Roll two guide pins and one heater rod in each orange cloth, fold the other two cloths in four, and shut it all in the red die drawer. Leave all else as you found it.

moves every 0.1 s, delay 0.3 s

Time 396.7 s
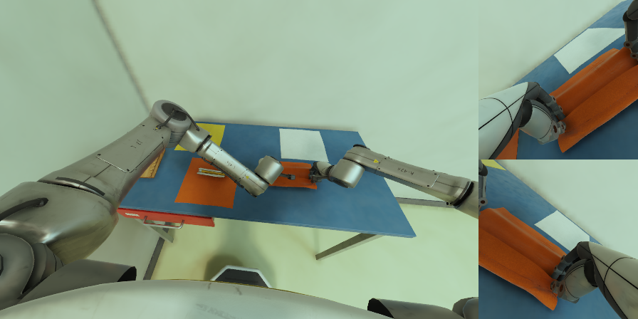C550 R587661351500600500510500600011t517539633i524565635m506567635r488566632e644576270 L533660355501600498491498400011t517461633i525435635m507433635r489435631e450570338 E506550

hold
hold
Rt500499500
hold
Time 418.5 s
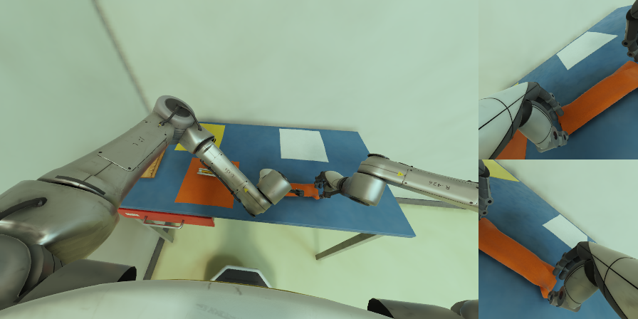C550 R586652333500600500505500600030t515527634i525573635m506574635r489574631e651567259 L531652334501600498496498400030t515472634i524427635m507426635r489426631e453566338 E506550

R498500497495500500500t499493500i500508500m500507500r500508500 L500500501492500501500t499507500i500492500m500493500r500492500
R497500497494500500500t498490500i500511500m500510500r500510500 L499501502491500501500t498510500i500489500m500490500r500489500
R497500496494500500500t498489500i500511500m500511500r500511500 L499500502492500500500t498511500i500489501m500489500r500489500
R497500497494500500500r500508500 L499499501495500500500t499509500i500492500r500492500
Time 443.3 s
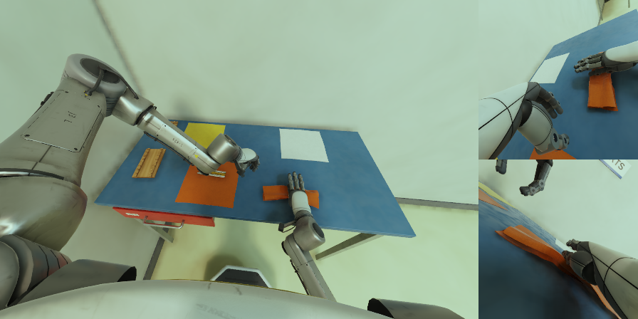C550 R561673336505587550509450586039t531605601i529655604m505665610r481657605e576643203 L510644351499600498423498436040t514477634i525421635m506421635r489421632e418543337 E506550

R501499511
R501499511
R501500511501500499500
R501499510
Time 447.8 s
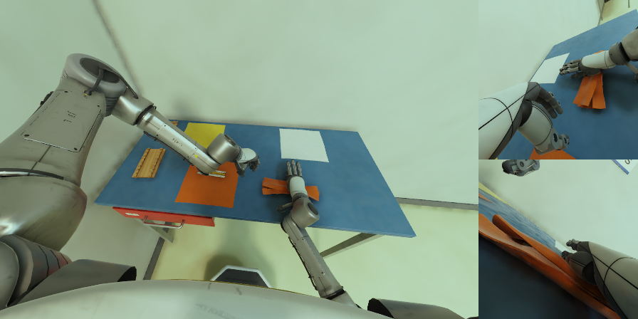C550 R562674354506586551508448585040t530605601i529655604m505665610r481657605e578646222 L510644351499600498423498436040t514477634i525421635m506421635r489421632e418543337 E506550

R499499490
R499500490
R499500490
R499500489
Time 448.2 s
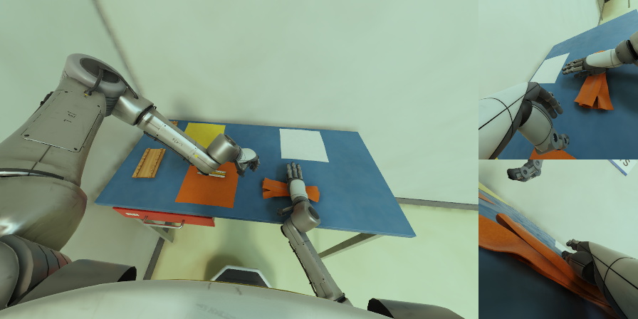C550 R562674349506586551508448585040t530604601i529655604m505665610r481657605e578645217 L510644351499600498423498436040t514477634i525421635m506421635r489421632e418543337 E506550

R498500489
R498499490e502499493
R499499490
R500500490
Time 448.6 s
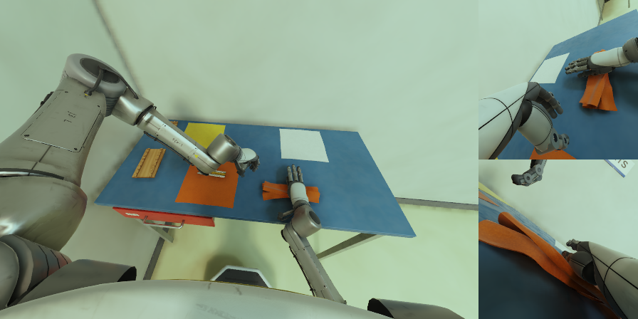C550 R562674345506586551509448585040t530605601i529655604m505665610r481657605e577645212 L510644351499600498423498436040t514477634i525421635m506421635r489421632e418543337 E506550

R499500490
hold
hold
hold
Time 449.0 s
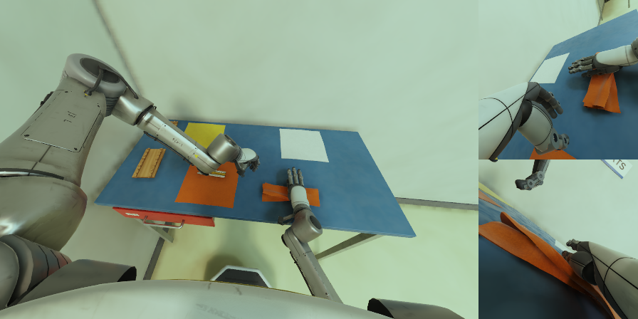C550 R561674342506586551509448585039t530605601i529655604m505665610r481657605e577644210 L510644351499600498423498436040t514477634i525421635m506421635r489421632e418543337 E506550

hold
hold
hold
R499499494
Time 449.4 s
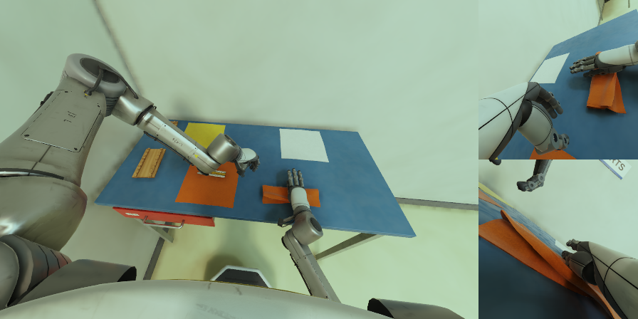C550 R561674340506586551509448585039t530605601i529655604m505665610r481657605e577644208 L510644351499600498423498436040t514477634i525421635m506421635r489421632e418543337 E506550

R498499490
R498500489
R498500489
R498500489
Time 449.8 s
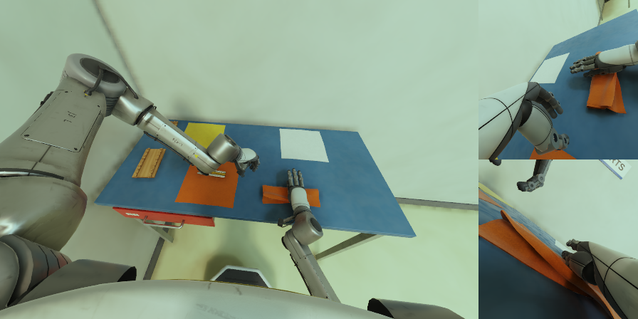C550 R561674340506586551509448585039t530605601i529655604m505665610r481657605e577644208 L510644351499600498423498436040t514477634i525421635m506421635r489421632e418543337 E506550

R498500489
R498500489
R498500489t500499502
R498499489
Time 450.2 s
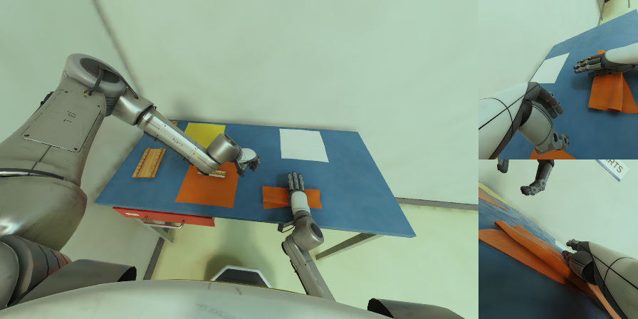C550 R560674335506586551508448585039t531605600i529655604m505665610r481657605e575643203 L510644351499600498423498436040t514477634i525421635m506421635r489421632e418543337 E506550

R498499489t499498502
R498500489
R498500490
Rt499498503
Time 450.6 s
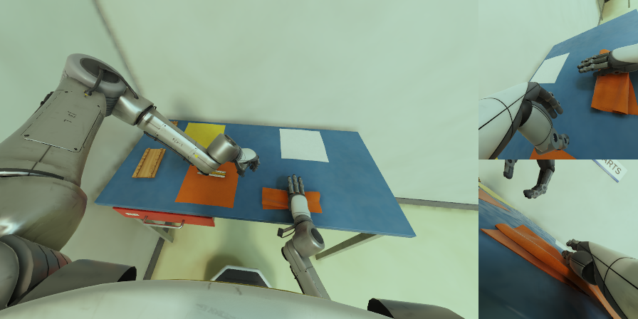C550 R559673331506586551509448585039t531605601i529655604m505665610r481657605e573642199 L510644351499600498423498436040t514477634i525421635m506421635r489421632e418543337 E506550

R500500497
Rt499497504
hold
hold
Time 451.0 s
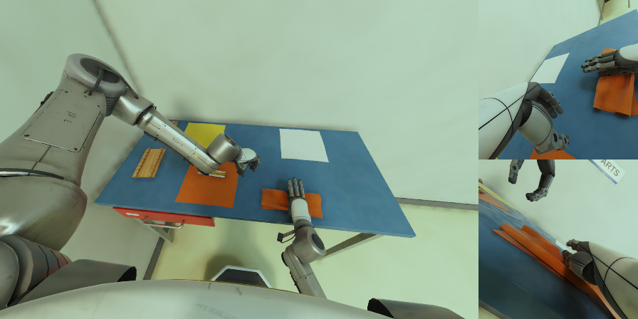C550 R559673327506585552509448585039t531606599i529655604m505665610r481657605e572641195 L510644351499600498423498436040t514477634i525421635m506421635r489421632e418543337 E506550

R500500504t499496504
R501500508e507503511
R501500510t499496504
R501501509t499497504
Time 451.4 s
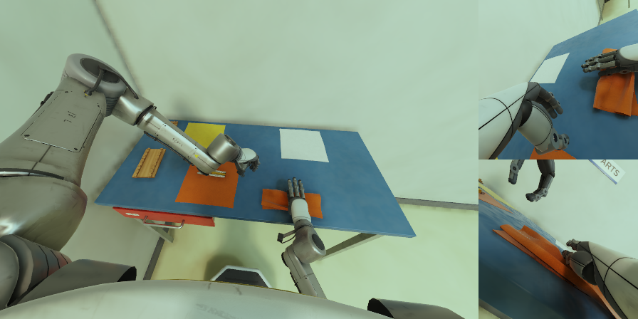C550 R559673327506585552509448585039t531606600i529655604m505665610r481657605e572641195 L510644351499600498423498436040t514477634i525421635m506421635r489421632e418543337 E506550

R500501510
R500501510
R500501510
R501501510
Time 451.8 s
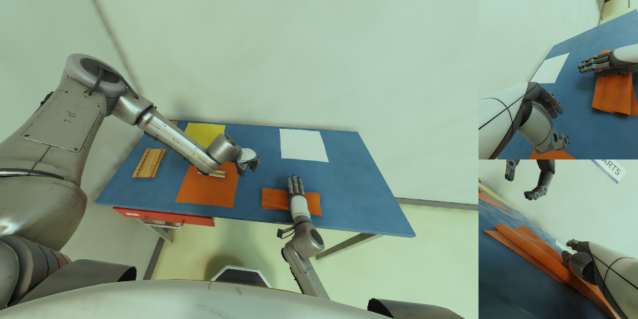C550 R559673331506585552508448585040t530605601i529655604m505665610r481657605e574642199 L510644351499600498423498436040t514477634i525421635m506421635r489421632e418543337 E506550

R501501510
R501500511
R501501511
R501501511
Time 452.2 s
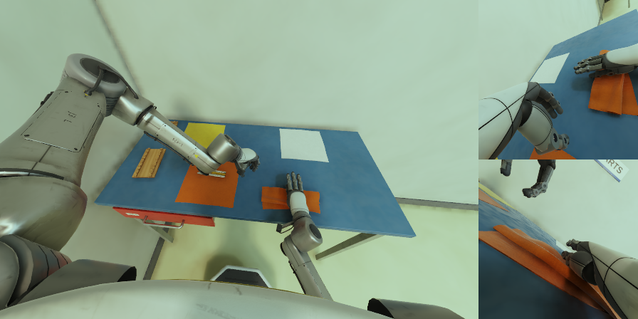C550 R559674336506586552509448585040t530604602i529655604m505665610r481657605e574643204 L510644351499600498423498436040t514477634i525421635m506421635r489421632e418543337 E506550

R501501511
R501501511t500498502
R501500511
R501500511
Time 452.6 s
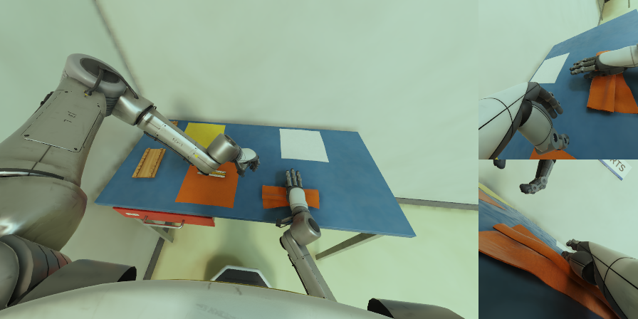C550 R559674341506586551508448585040t530604602i529655604m505665610r481657605e575644209 L510644351499600498423498436040t514477634i525421635m506421635r489421632e418543337 E506550

R501501511e504501514
R501501511
R501501511t500499501
R501501512
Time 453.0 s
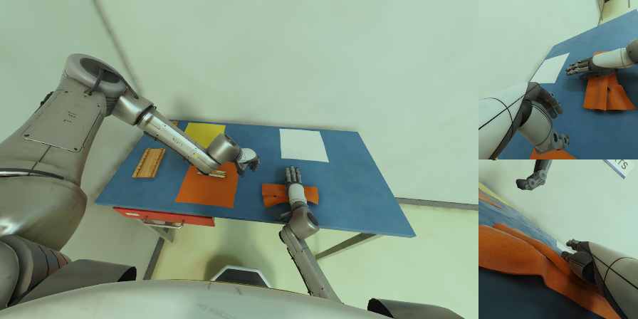C550 R560674346506586551509448585040t530604602i529655604m505665610r481657605e575645214 L510644351499600498423498436040t514477634i525421635m506421635r489421632e418543337 E506550

R501500511
R501500511t500499501
R501500511
R501500511
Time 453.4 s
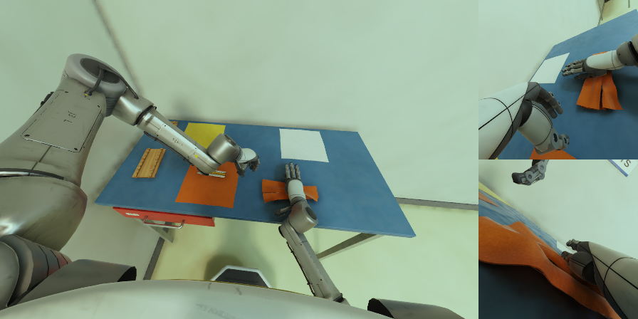C550 R560674351506586551508449585040t530604601i529655604m505665610r481657605e577646219 L510644351499600498423498436040t514477634i525421635m506421635r489421632e418543337 E506550

R501499511
R500499510
R500499506t500501500
Rt500501499
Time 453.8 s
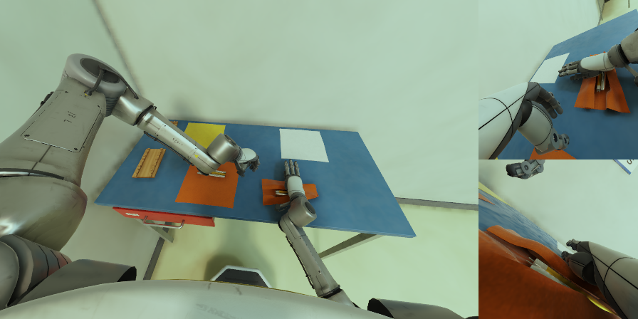C550 R560674356506586551508449585040t530604602i529655604m505665610r481657605e577646224 L510644351499600498423498436040t514477634i525421635m506421635r489421632e418543337 E506550

hold
hold
R501500501
R501498500
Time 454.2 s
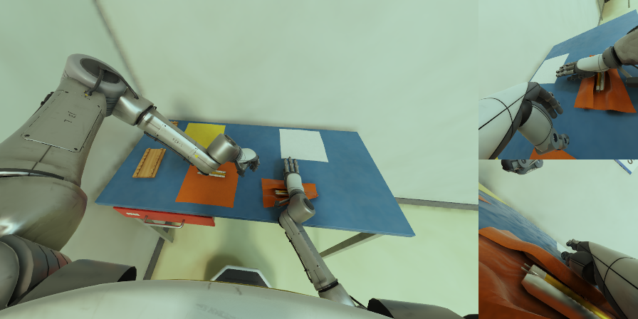C550 R560674359506585552508448585041t530604602i529655604m505665610r481657605e577646228 L510644352499600498423498436040t514477634i525421635m506421635r489421632e418543338 E506550

R500495500
R500491499
R501486498499500500500
R502482498497500501500
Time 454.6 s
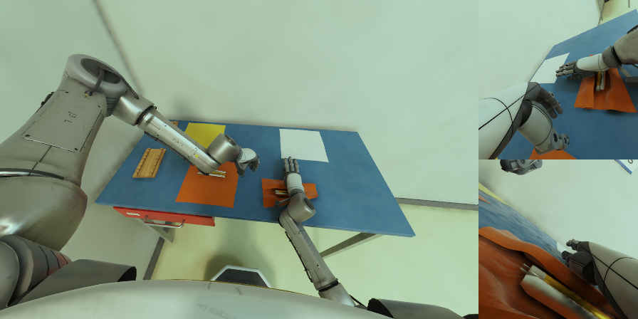C550 R560673359506586551508448585040t530604601i529655604m505665610r481657605e577646227 L510644352499600498423498436040t514477634i525421635m506421635r489421632e418543338 E506550

R502477500495500501500e522495515
R504474502494500501500e524493519
R507471502491500501500e526491525
R509469501488500501500e527489531
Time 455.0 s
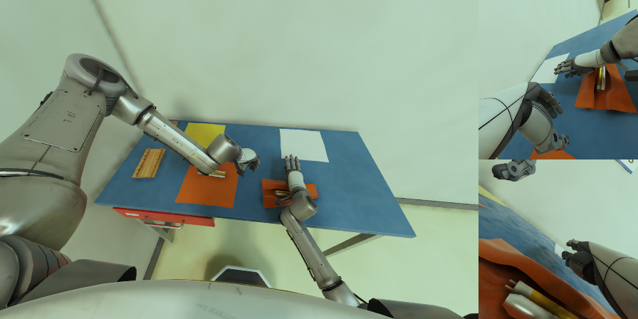C550 R561669358505587550509450586040t530604601i529655604m505665610r481657605e581645228 L510644351499600498423498436040t514477634i525421635m506421635r489421632e418543337 E506550

R512468498486500501500
R515466497485500501500
R519463496485500501500
R520464496486500501500
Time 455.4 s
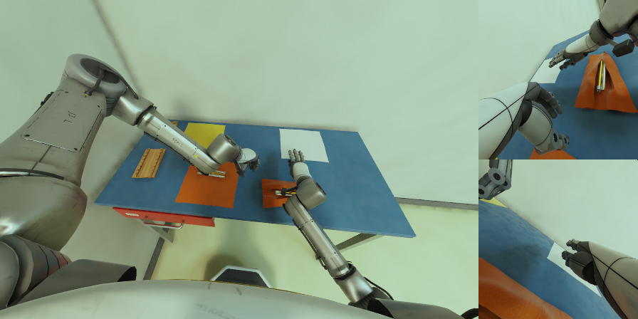C550 R563657359504592538510462592040t530604601i529655604m505665610r481657605e591642237 L510644351499600498423498436040t514477634i525421635m506421635r489421632e418543337 E506550

R513477497491500501500
hold
hold
hold
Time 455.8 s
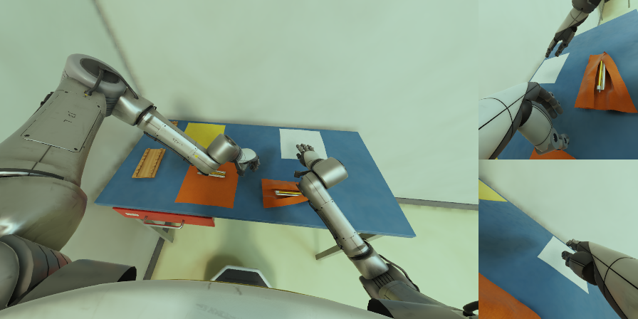C550 R571643357502598517510482598040t530604601i529655604m505665610r481657605e601635251 L510644351499600498423498436040t514477634i525421635m506421635r489421632e418543337 E506550

R500499499
hold
Rt498491509i500495506m500498502r500499501
Rt491460529i498483517m500486512r501494507
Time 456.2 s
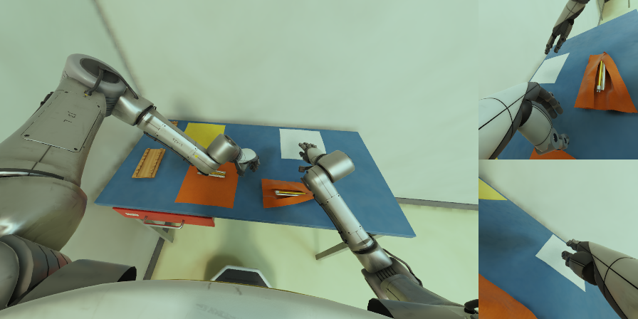C550 R572641356502599514510485598040t530604601i529655604m505665610r481657605e602634253 L510644351499600498423498436040t514477634i525421635m506421635r489421632e418543337 E506550

Rt484423535i497472523m501469520r504482516
Rt482401523i497464523m501455521r506470521
R499499499i498472515m501465514r506467518
Rt493455496m501477505r504479510
Rt497480496r502486505
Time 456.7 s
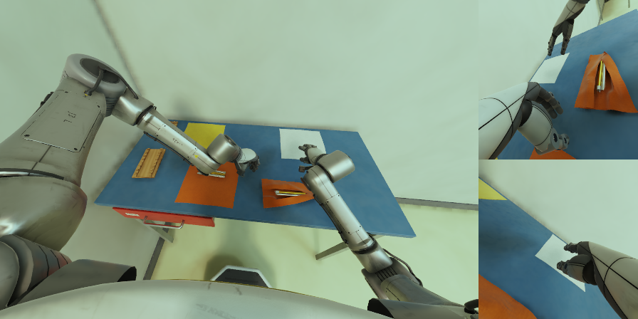C550 R572641356502599514510485598059t522570628i527640620m505651622r482650612e602634253 L510644351499600498423498436040t514477634i525421635m506421635r489421632e418543337 E506550

hold
R499499497t500499500i500495501m500497500r500494501 L501499499500499500500r500499500
R498500490503500499500t501504500m500495500r500493500 L510500496498494501500
R497501482506500499500t500512503i500493502m500497501r500492500 L520501493495488502500t500501500i500499500m500499500
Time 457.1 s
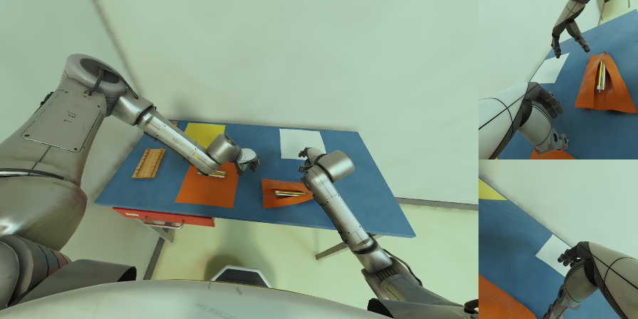C550 R572641356502599514510485598104t509492634i525612635m507613635r489616631e602634253 L510644351499600498423498436040t514477634i525421635m506421635r489421632e418543337 E506550

R497503478508500499500t500501500i500499500m500499500r500500499 L524503492494485504500
R497504478508500500500t500501500i500496500m500497500r500499500 L523504492494484504500r500499500
R496505479508500500500t500502499i500494499m500493500r500497500 L521504493494484504500e539499504
R495506479507500499500t501507499i500491499m500490500r500492500e497504468 L519504494494484504500t500501500i500499500m500499500e537497503
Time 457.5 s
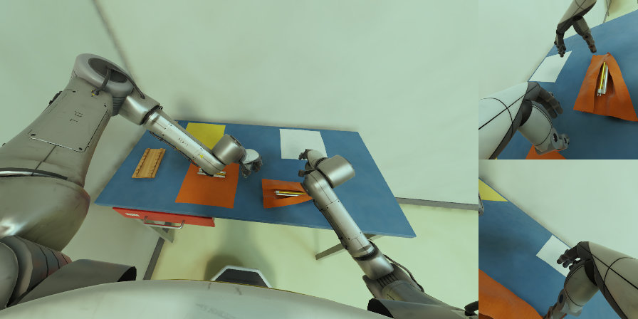C550 R572642353503598519510481598097t510496634i525607636m507609635r489608631e602636247 L515644349498600494429494430040t514477634i525421635m506421635r489420632e424543338 E506550

R495508478507500499500t501509500i500496500m500489500r500490500e496503466 L517505495495485504500e534500502
R495510477506500499500t501509500i500496500m500490500r500489500 L516506496495485504500r500499500e530502501
R495512478506500499500t501504500i500495500m500495500r500494500 L514507497494484504500t500501500e527504500
R495512481506500499500t500502500i500496500m500495500r500495500 L512507497494484503500i500499500m500499500e525503499
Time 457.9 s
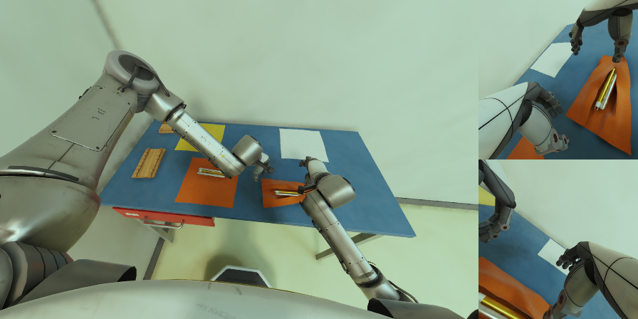C550 R570643345503595530510470595085t510500634i525600635m506603636r489605631e600639233 L523646347494598483449483416042t514478634i525420635m506420635r488419632e439543341 E506550

R496513486505500500500t500502500i500495500m500495500r500495500 L510508498495486503500e522505499
R497511492504500500500t500503500i500495500r500495500 L509507499496489503500
R499511496 L508509500498493502500
R499510498501499500500t500503500i500497500r500498500 L506510500
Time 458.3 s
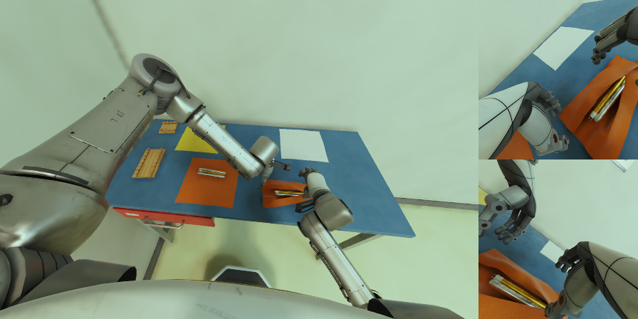C550 R568648336505592539509461592071t511507634i525594635m506594635r489595631e596640217 L530650345494596473471472409043t514479634i525419635m506419635r488418632e451544341 E506550

R499508499t501503500m500499500 L505511501
R499507499t500504500i500497500m500498500 L504511500
R499504499t501515498i500491499m500495499 L502507500
Rt500501500i500501500m500500499
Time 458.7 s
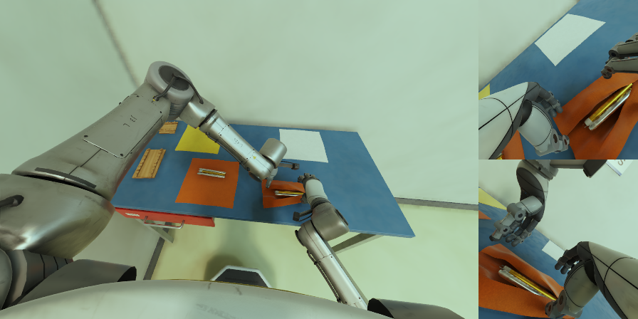C550 R568654334505591542509458590063t512510634i525589635m506590636r489590631e593640211 L534654345494595468482468407044t514479634i525419635m506419635r488418632e457548340 E506550

Ri500503500m500501500
hold
hold
hold
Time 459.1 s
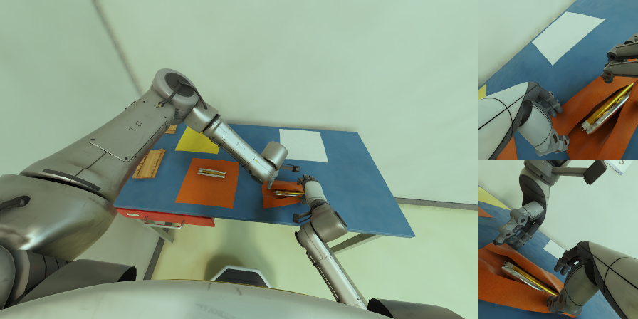C550 R568656334504591542509458590052t513518634i525585635m506587635r489589631e593640210 L535658346494595468482468407044t514479634i525419635m506419635r488418632e459551340 E506550

R498499499
R498499500
hold
hold
hold
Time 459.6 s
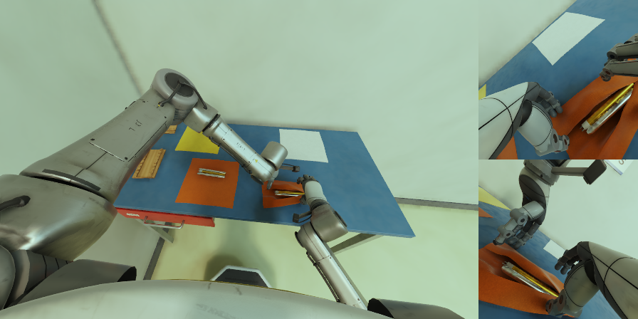C550 R568656334504591542509458590059t512513634i525589635m506589635r489589631e593640210 L535658346494595469482468407044t514479634i525419635m506419635r488418632e459551340 E506550

R499501499 L499501499
R499503498 L499503499
R499505498 L499504499
R499505499 L499504500
R499505499 L499504500
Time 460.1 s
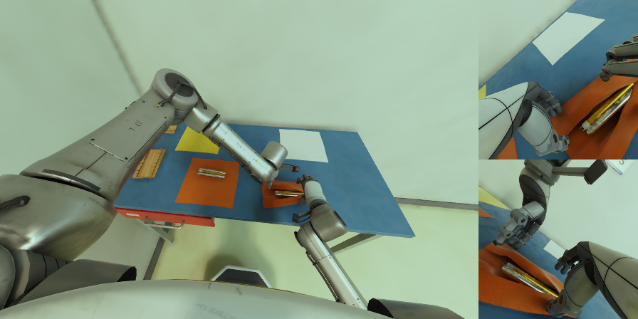C550 R568656334504591542509458590059t512513634i525589635m506589635r489589631e593640210 L535658346494595469482468407044t514479634i525419635m506419635r488418632e459551340 E506550

R499504498 L499503500
R499504496 L499502502
R499503495 L499501505
R499502494t499495500 L499500507
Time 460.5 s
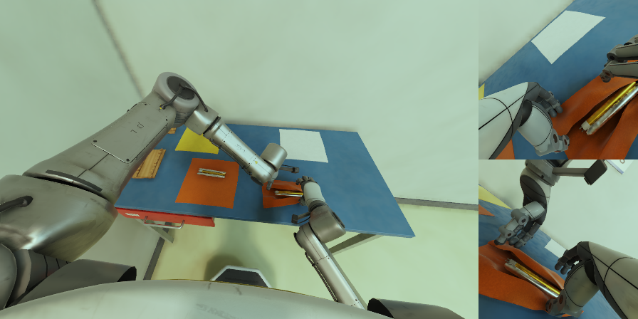C550 R568658334504591542509458590058t513514634i525589635m506589635r489589631e592640209 L535660346494595469482468407044t514479634i525419635m506419635r488418632e459553340 E506550

R499502493t499493500 L500500507
R499502493t499491500e500502495 L500500506
R499501493t498490500e500502495 L499500506i501497501e503498500
R499501492t498489500e499500494 L499500507
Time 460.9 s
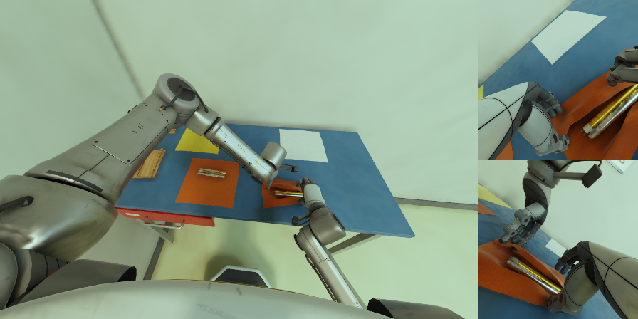C550 R568659333504591542509458590054t513519634i525589635m506589635r489589631e592640207 L535660348494595469481468407043t514479634i525420635m506419635r488418632e459554340 E506550

R499502492t498489500e498498493 L500500507m500498501
R499502493t498489500e499499494 L500500507i500496501
R499502493t498489500e499499494 L499500507i500495501
R499502493t498489500e498499493 L499500507i500494501
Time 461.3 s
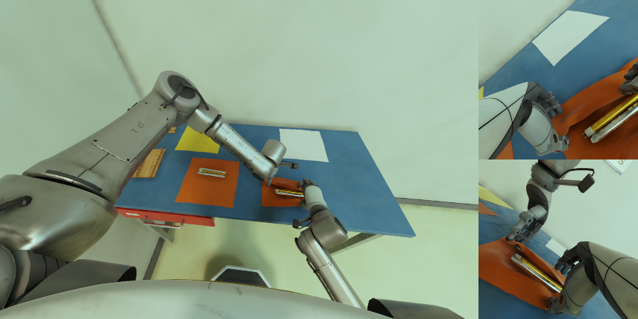C550 R568658330504591542509458590056t513517634i525589635m506589635r489589631e592639205 L536660351494595469481468407043t514479634i525421635m506419635r488418632e460552340 E506550

R499502493t498489500e498499493 L500500507
R499503493t498489500e498499493 L500500507i500494500
R499503493t498489500e498498493 L500500507i500493500
R500503492t498488500e498498493 L500500507
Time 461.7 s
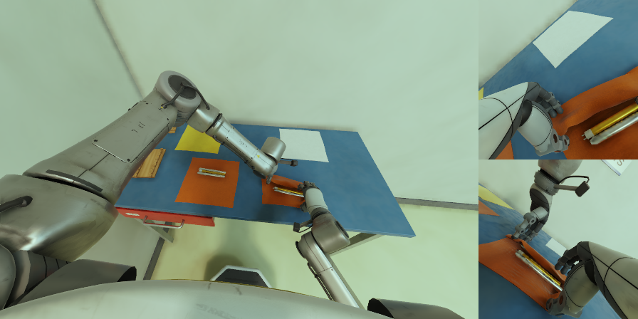C550 R567658327504591542509458590058t513515634i525589635m506589635r489589631e591639202 L536660354494595469481468407043t514479634i525421636m506419636r488418632e460552340 E506550

R500503492e498498492 L500501506
R499503492t498488500e498499493 L500500506m500500499
R499503493t498488500e498499494 L500500506
Rt498488500e498499496 Li500496501
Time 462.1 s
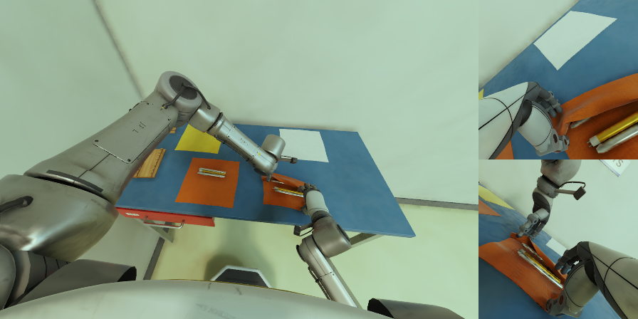C550 R568658324504591542509458590058t513514634i525589635m506589635r489589631e591638198 L536660358494595469481468407045t514479634i525418635m507418636r488418632e461552340 E506550

hold
Li500497501
hold
Li500497500
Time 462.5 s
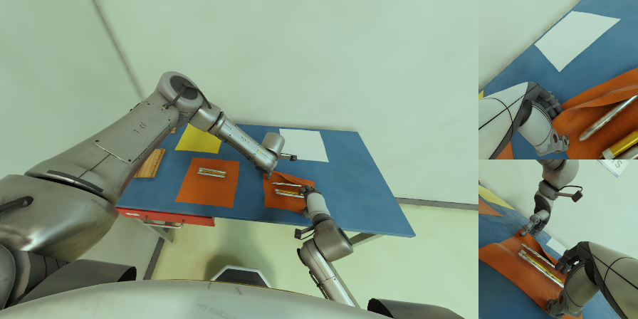C550 R567658323504591542509458590059t512513634i525589635m506589635r489589631e591637197 L537660360494595469481468407045t514479634i525418635m506418635r488418632e461553340 E506550

Rt498488500
Li500498500
R500503498 L499501502
R500502498 L499501505
Rt498488499 L500500506
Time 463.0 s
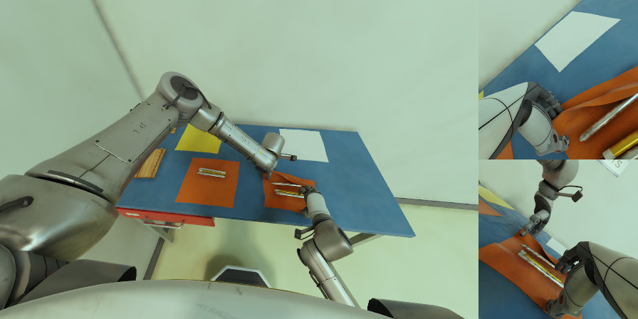C550 R567658323504591542509458590059t512513634i525589635m506589635r489589631e591637197 L537660360495595469481469407045t514479634i525418635m506418635r488418632e461553340 E506550

R499502499 L500500506
L500500506
L499500506
Rt499491499 L499500506
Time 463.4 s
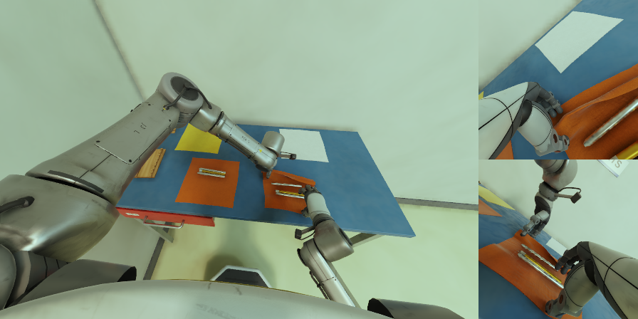C550 R568658322504591542509458590061t512512634i525589635m506589635r489589631e591637197 L537660362494595469481468407044t514479634i525419635m506418635r488418632e462553339 E506550

Rt499492499 L499500506
Rt499493500 L500500506
L500500506
Rt499494500 L499500506
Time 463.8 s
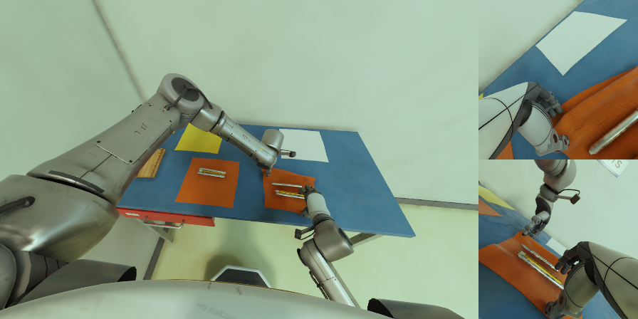C550 R567658322504591542509458590062t512510634i525589635m506589635r489589631e591637197 L537660365494595469481468407044t514479634i525419635m506418635r488418632e462553339 E506550

Rt499494500 L499500506i501497500
Rt499495500 L499501506
L499500506
Rt499495500 Lm500500501
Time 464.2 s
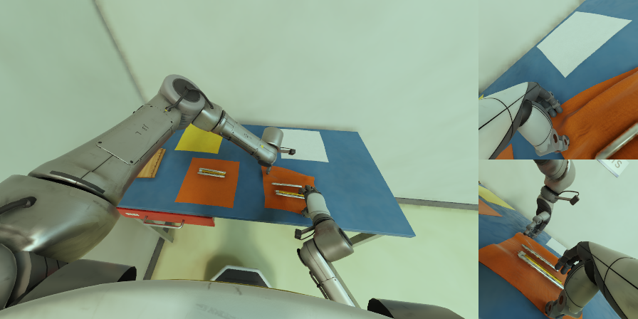C550 R567658322504591542509458590062t512511634i525589635m506589635r489589631e591637197 L537660368494595469481468407044t514479634i525419635m506418635r488418632e462554339 E506550

Rt499496500 L500500500
hold
hold
R500497499t500497500i500499500r500499500 L499493499i500498501
